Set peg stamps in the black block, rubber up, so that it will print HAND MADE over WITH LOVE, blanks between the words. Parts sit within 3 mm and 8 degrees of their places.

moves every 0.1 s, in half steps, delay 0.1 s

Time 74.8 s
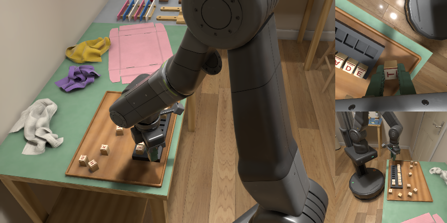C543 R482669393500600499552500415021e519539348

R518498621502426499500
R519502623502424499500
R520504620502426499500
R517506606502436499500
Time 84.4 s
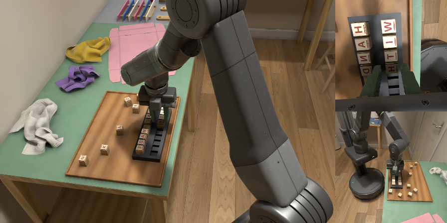C543 R487674428500600500599500484032e514549370

R493492571500444500500
R490498592500424500500
R491502603500416500500
R492506600500418500500
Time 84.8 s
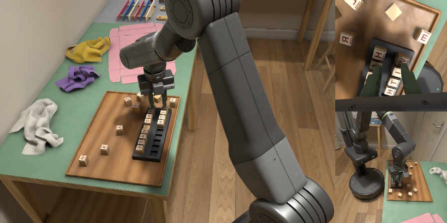C543 R485672445500600500595500530032e514554377

R494514586501428502500
R495518570501442502500
R495514543502462499500
R497506521502482499500
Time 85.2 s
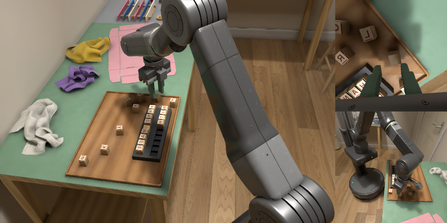C543 R483676463500600499569501572032e511564390

hold
R502500499500498500500
hold
hold
